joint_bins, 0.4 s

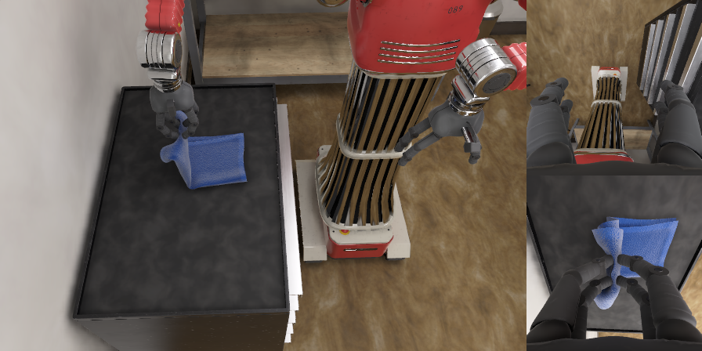R joints 7 122 -30 99 -60 65 77, 332 -619 132, 0 0 -100, -10 100 0, 3, tips 18 -7 147, 18 11 147, -18 8 147, -18 -10 146. L joints 100 7 -83 85 -82 98 -11, 468 -57 191, 0 0 -100, 0 -100 0, 126, tips 18 74 147, 18 -74 147, -18 -74 147, -18 74 147. Torso joints 510. Camera 983 -438 908, -55 1 -84, 3 100 0

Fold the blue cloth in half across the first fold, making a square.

125 130 128 148 122 116 142 0 128 128 128 128 128 128 128 128 128 128 128 128 128 128 128 128 128 128 128 255 128 128 128 128 128 128 128 128 128 128 128 128 128
